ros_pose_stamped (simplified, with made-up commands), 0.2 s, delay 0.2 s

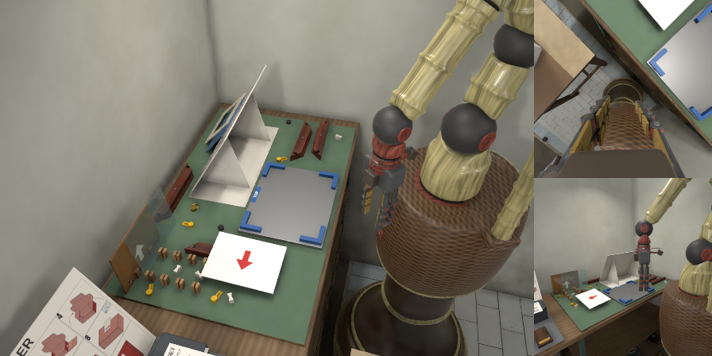R 272 118 185, -1 1 -100, 47 -88 -2, 50. Base. Camera 576 845 1035, -3 -72 -69, -100 7 -3
pose: {position: {x: 0.2724, y: 0.1176, z: 0.1847}, orientation: {x: -0.970, y: -0.243, z: 0.001, w: 0.008}}
gripper: {position: 0.0504}
base: {forward: 0.0000, left: 0.0000, turn_left: 0.000}

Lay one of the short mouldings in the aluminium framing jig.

pose: {position: {x: 0.2968, y: 0.0094, z: 0.1677}, orientation: {x: -0.949, y: -0.314, z: 0.000, w: -0.003}}
base: {forward: 0.0000, left: -0.0001, turn_left: 0.000}
